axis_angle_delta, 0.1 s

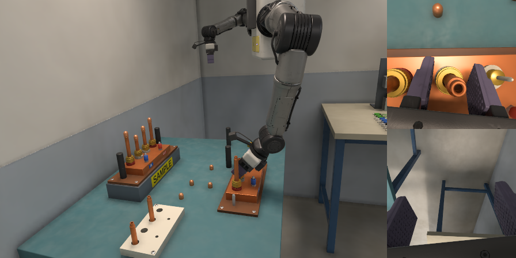R 308 -399 413, 0 0 -100, 0 -100 0, 94. L 220 469 78, 59 -28 -76, -43 -90 0, 41. Base. Camera 291 1345 519, 9 -95 -30, -99 -7 -8

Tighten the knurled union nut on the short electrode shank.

left position: 0.0 0.0 0.1; rotation: 0.00 0.00 1.00 6.0
base: 0.0 0.0 0.0
